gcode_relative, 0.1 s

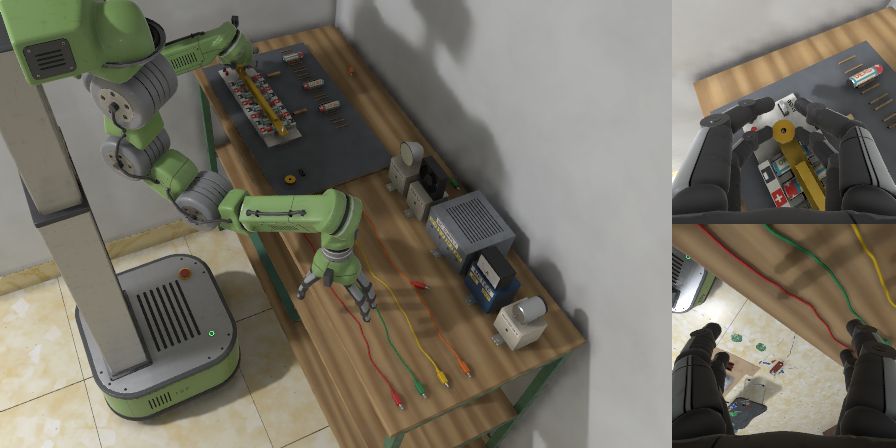R 331 -540 91, 0 -11 -99, 63 -77 9, 126, tips 18 -74 147, 18 74 147, -18 74 147, -18 -74 147. L 460 299 81, 34 60 -72, 87 -49 0, 19, tips 18 18 147, 18 -18 146, -18 -19 147, -18 19 147. Base. Camera -49 -1109 1206, 33 52 -78, 88 -47 6

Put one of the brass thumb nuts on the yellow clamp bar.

T2 G91 G1 X-0.3 Y0.3 Z-1.5 A0.1 B0.1 C0.0 S19.7
T2 M100 (middle) 0.0 1.0 -0.1
